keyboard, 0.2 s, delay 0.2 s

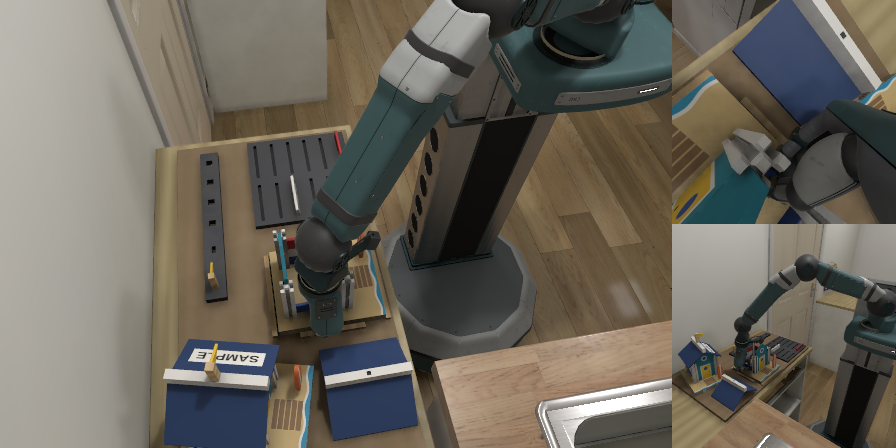R -23 821 381, -19 82 53, 14 56 -82, 6, tips 15 34 125, 21 55 125, 4 55 125. Base. Camera 1741, 0 83 56, 100 -1 0

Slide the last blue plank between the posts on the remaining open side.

> z16 thumb 0 -5 -1 index 0 8 0 middle 0 7 0
